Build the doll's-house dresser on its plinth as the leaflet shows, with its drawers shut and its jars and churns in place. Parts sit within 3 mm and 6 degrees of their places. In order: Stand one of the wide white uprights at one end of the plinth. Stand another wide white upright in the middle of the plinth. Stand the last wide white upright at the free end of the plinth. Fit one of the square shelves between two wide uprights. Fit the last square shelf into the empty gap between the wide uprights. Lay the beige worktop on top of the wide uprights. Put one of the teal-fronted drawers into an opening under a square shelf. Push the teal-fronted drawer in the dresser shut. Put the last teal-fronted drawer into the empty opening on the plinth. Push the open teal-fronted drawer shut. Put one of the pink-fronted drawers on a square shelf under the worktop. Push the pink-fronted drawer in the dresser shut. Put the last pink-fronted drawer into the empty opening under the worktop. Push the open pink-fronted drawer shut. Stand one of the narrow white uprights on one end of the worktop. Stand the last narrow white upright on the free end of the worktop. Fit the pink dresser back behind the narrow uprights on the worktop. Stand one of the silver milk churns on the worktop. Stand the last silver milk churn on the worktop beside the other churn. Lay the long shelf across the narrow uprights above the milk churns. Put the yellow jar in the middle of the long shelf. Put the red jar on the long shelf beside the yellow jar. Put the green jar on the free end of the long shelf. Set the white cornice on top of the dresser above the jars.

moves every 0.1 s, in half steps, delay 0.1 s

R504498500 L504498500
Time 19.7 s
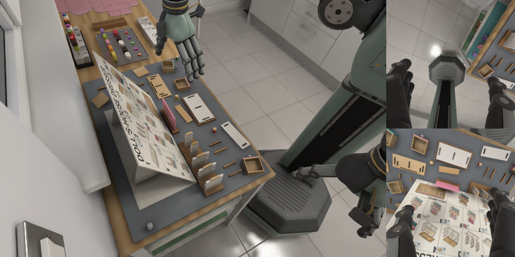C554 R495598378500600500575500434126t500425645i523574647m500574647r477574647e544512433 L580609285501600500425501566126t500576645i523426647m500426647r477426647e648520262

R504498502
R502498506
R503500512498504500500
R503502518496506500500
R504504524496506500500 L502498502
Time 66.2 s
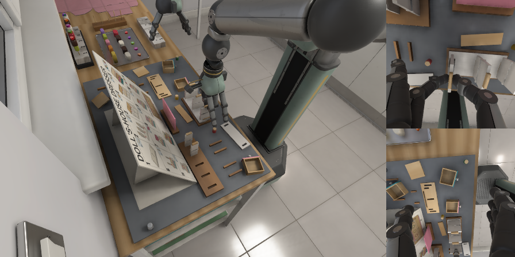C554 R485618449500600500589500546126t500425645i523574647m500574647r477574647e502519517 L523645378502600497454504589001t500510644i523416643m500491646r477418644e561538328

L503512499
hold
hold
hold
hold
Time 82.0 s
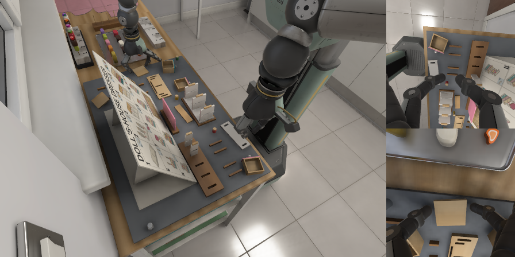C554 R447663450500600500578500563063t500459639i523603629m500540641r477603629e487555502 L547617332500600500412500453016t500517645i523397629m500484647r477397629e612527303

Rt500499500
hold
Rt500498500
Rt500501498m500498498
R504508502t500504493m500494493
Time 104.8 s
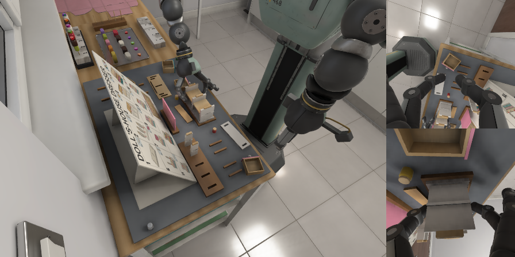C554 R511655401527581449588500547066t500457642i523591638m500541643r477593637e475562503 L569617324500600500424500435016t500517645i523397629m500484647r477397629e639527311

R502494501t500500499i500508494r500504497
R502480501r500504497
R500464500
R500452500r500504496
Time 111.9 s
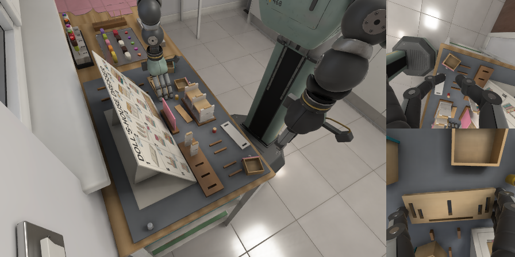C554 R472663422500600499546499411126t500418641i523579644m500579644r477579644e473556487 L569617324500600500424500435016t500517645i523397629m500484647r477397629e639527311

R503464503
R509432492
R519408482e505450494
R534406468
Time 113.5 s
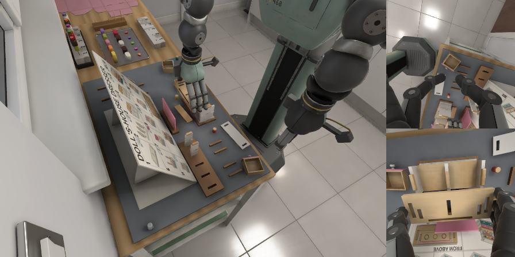C554 R506638387500600500545500411126t500417640i523578645m500578645r477578644e481539451 L569617324500600500424500435016t500517645i523397629m500484647r477397629e639527311

hold
hold
hold
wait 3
R515500510
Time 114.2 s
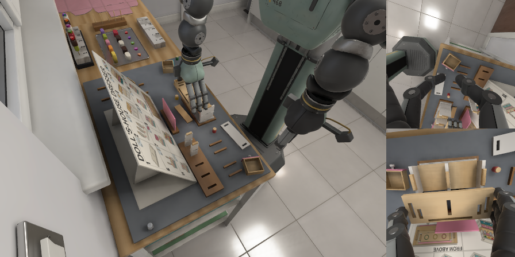C554 R506639387500600500546500411126t500417640i523578645m500578645r477578644e481539451 L569617324500600500424500435016t500517645i523397629m500484647r477397629e639527311

R530502517497500500500t500516507r500493503
R538504520
R539504522498500499500
R530506517498500499500
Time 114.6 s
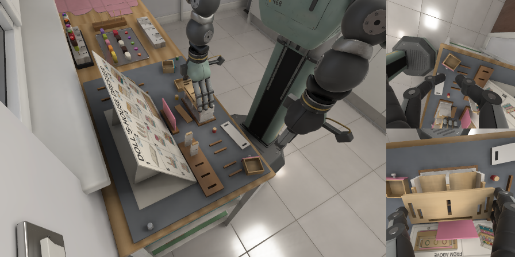C554 R512639390500600499546499411126t500417641i523578645m500578645r477578644e481540451 L569617324500600500424500435016t500517645i523397629m500484647r477397629e639527311

R517510511
R508512506
R502512504
R500512503
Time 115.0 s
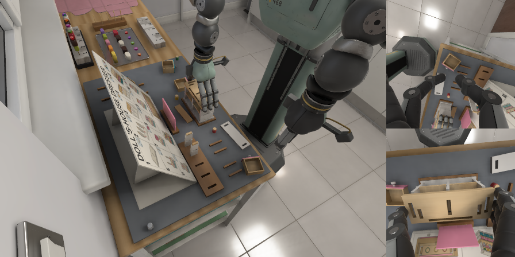C554 R515642392500600498546498411126t500417641i523578645m500578645r477578644e480542451 L569617324500600500424500435016t500517645i523397629m500484647r477397629e639527311

R500512503
R500508503
L500498503
hold
hold
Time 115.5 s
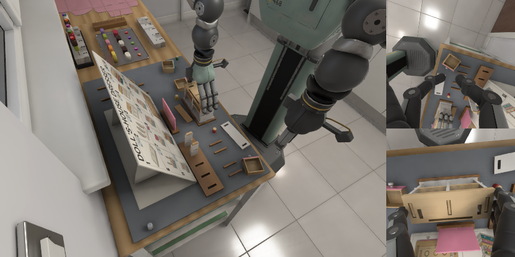C554 R515644392500600498546498411126t500417641i523578645m500578644r477578644e480543451 L569617324500600500424500435016t500517645i523397629m500484647r477397629e639527311

Rt500508504i500495502m500496502r500496502
Rt500501500i500499500m500500501r500500501
Rt500499500i500501500m500501500r500501500
Rt500499499i500501499m500501499r500501499
hold
Rt500499499i500501499m500501498r500501498
Rt500496497i500505497m500505497r500505497
Ri500506496m500505496r500505496
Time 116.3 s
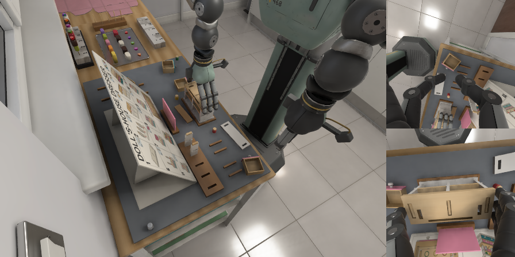C554 R515644392500600498546498411126t500415639i523580643m500580643r477580643e480543451 L569617324500600500424500435016t500517645i523397629m500484647r477397629e639527311

Rt500498498i500505497
Rt500501500
R500492503t500501501
R500478503t500501501
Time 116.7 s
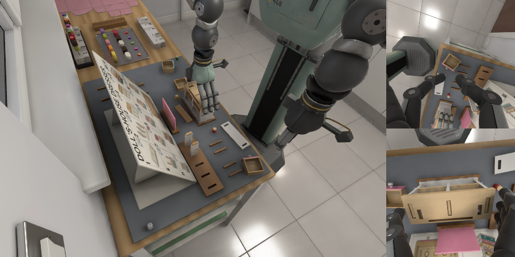C554 R515644392500600498546498411126t500412637i523585640m500584640r477584640e480543451 L569617324500600500424500435016t500517645i523397629m500484647r477397629e639527311

R502468501
R502468501e503476505
R500476503
hold
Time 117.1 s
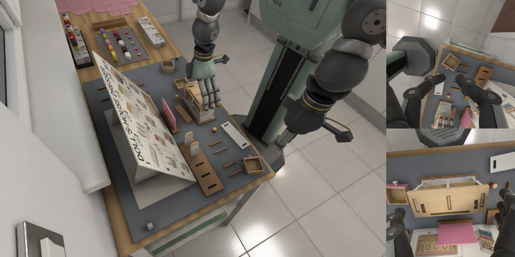C554 R515639392500600498546498411126t500413638i523585640m500585640r477585639e481540452 L569617324500600500424500435016t500517645i523397629m500484647r477397629e639527311

hold
hold
Rt500501501m500499501r500501500
Rt500503503i500505497m500497503r500504499
Rt500507505i500508496m500493505r500511495
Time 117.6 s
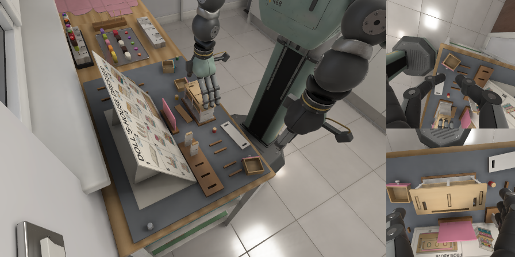C554 R515637392500600498546498411126t500413638i523585640m500585640r477585639e481539452 L569617324500600500424500435016t500517645i523397629m500484647r477397629e639527311

Rt500510506i500512493m500490506r500514492
Rt500510505i500513491m500491505r500509494
Ri500510493r500508494
hold
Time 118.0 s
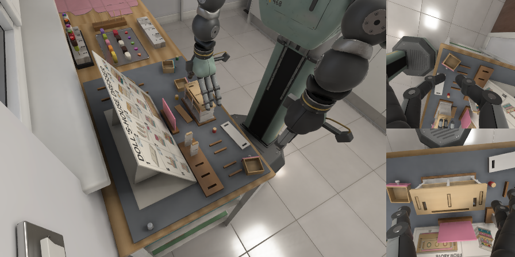C554 R515637392500600498546498411126t500421643i523596634m500577645r477598633e481539452 L569617324500600500424500435016t500517645i523397629m500484647r477397629e639527311

hold
hold
R484490513498486499500t500504500m500496500
R464482525497468497500t500507500m500493500
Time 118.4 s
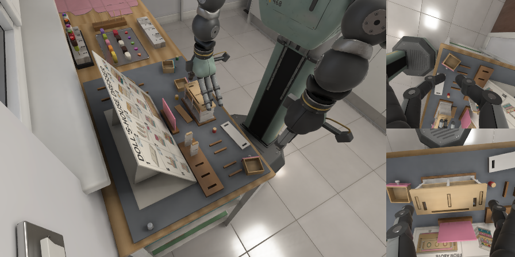C554 R515637392500600498547498412126t500425645i523603629m500574647r477603629e481539452 L569617324500600500424500435016t500517645i523397629m500484647r477397629e639527311

R437476539494450498500t500509500m500490500
R417476548493436497500t500510500m500490500
R404482551493430497500t500510500m500489500e487490592
R403494550494430498500t500508500m500489500e493494579
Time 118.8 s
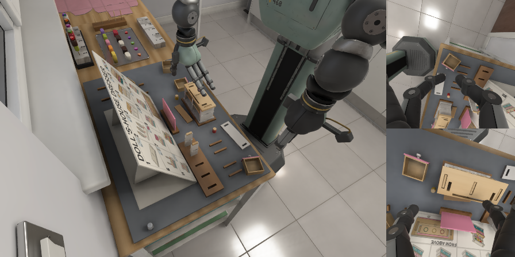C554 R500633400504600494578493437110t500435645i523603629m500562647r477603629e477536468 L569617324500600500424500435016t500517645i523397629m500484647r477397629e639527311

R402504544493434499500t500507500m500489500e495504563
R399514542492434501500t500506500m500489500e496510556
R400520540492436501500t500506500m500489500e497512542
R402524539492438501500t500507499m500496500
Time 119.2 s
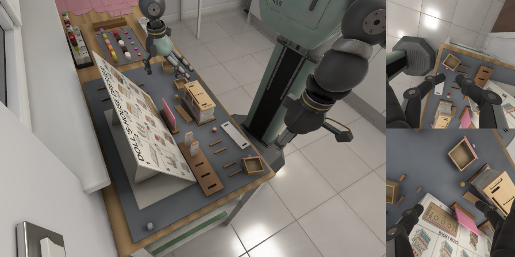C554 R478635409508599492598490482089t500443646i523603629m500549647r477603629e476537484 L569617324500600500424500435016t500517645i523397629m500484647r477397629e639527311

R400524537490436502500t500508499m500496500e494528521
R401526536489434504500t500509499m500497500e493532512
R403530534487430503500t500506500m500500499e493532499
R404530530486428504500t500501500i500499501m500493499r500499501e493532484
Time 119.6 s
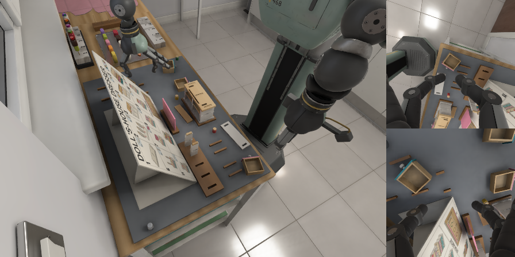C554 R456640417512599489595491530076t500451645i523603629m500544647r477603629e475542489 L569617324500600500424500435016t500517645i523397629m500484647r477397629e639527311

R406530527485428506500t500498500i500500499m500499500r500500499e493530474
R418528521488434506500t500501500m500499500e492532468
R447528514491456505500t500504500r500501499e494536469
R478528508495478503500t500503500i500501499m500495500r500502498
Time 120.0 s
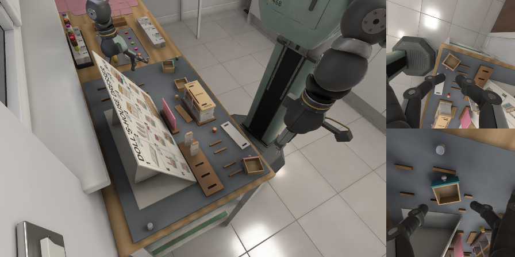C554 R437647422516598487569499572073t500451645i523600631m500542646r477600632e473548485 L568617324500600500424500435016t500517645i523397629m500484647r477397629e639527311

R493516505t500508500i500501500m500487499r500500499
Rt500501500i500504497m500501500r500503498
Rt500502500
R502498501500500500500r500503498
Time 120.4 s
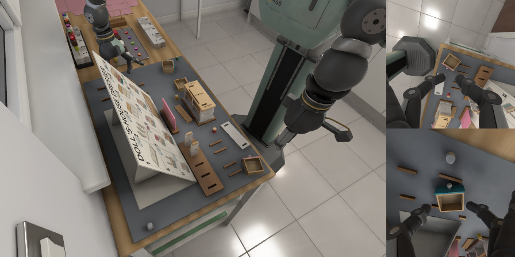C554 R435650423516598486565500576063t500456645i523600631m500537646r477598633e473551483 L569617324500600500424500435016t500517645i523397629m500484647r477397629e639527311

Rr500504496
Rr500502498
Rr500502498
hold
R504498501
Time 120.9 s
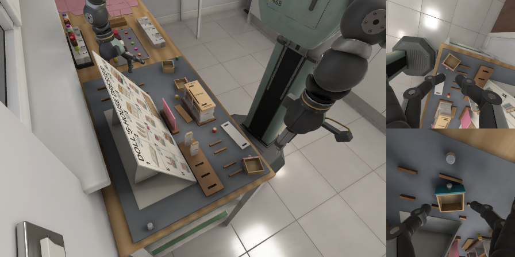C554 R435650423516598486565500576069t500456645i523602629m500542646r477602630e473552483 L568617324500600500424500435016t500517645i523397629m500484647r477397629e639527311

R506498499
hold
hold
hold
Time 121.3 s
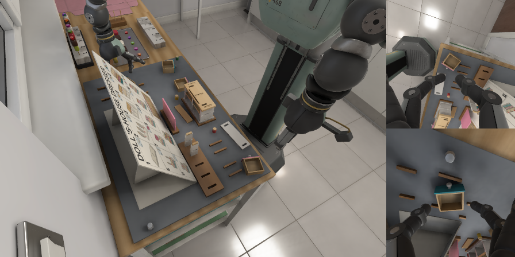C554 R436650422516598486565500576069t500456645i523602629m500542646r477602629e473551483 L569617324500600500424500435016t500517645i523397629m500484647r477397629e639527311

R502514501
R502530501502498501500
R502538501
R502536501
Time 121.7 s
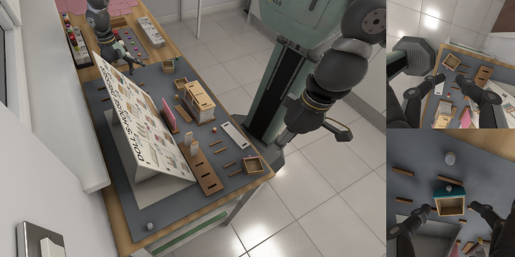C554 R436655422516598487564500577069t500456645i523602629m500542646r477602629e473553482 L569617324500600500424500435016t500517645i523397629m500484647r477397629e639527311

R503530503
R503522500
R503510500
hold
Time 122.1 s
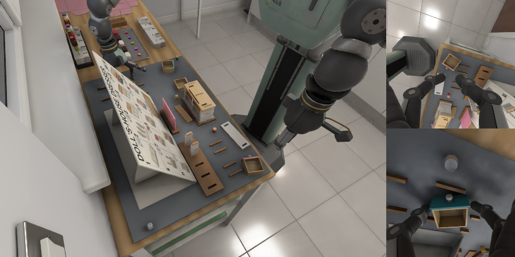C554 R436661422516598487564500577069t500456645i523602629m500542646r477602629e472557481 L569617324500600500424500435016t500517645i523397629m500484647r477397629e639527311

R502498501
hold
Rt500501500m500498500
Rt500505500m500495500
hold
Rt500505500m500495500
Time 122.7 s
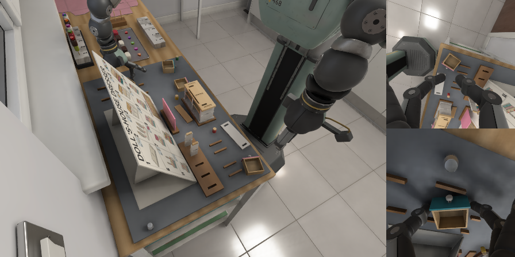C554 R436661422516598487564500577065t500458645i523602629m500540646r477602629e472557481 L569617324500600500424500435016t500517645i523397629m500484647r477397629e639527311

Rt500505500m500495500
Rt500505500m500495500
Rt500505500m500495500
Rt500505500m500495500
Rt500503499i500499500r500499501
